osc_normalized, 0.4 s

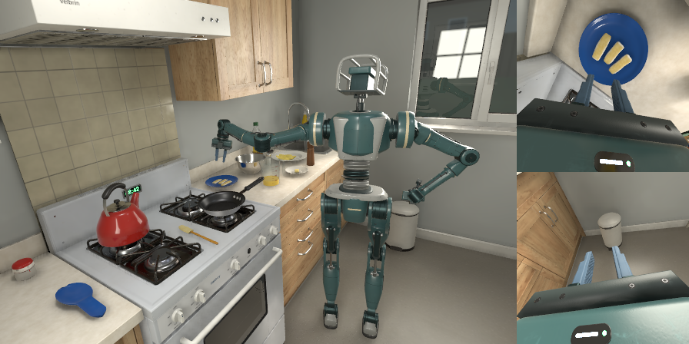R 242 -305 796, 91 -2 -42, -4 -100 -2, 34. L -45 768 1070, -7 20 -98, 16 -97 -21, 33. Base. Camera -1559 -27 1574, 88 33 -33, 33 -94 -6

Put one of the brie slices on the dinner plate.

[0.000, 0.000, 0.000, 0.000, 0.000, 0.000, 0.38, 0.003, -0.092, -0.188, -0.144, 0.183, -0.361, 0.40, 0.000, 0.000, 0.000]
